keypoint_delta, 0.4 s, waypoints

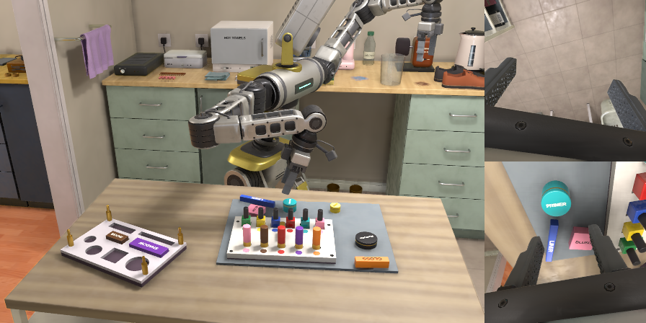R 110 644 1247, -33 94 2, -4 0 -100, 55. L 659 411 1800, 0 100 0, 61 0 79, 110. Base. Camera 738, -1 42 91, 100 2 0

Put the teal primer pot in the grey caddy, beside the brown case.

R515533507491498498497498498 L500500500 B500500500
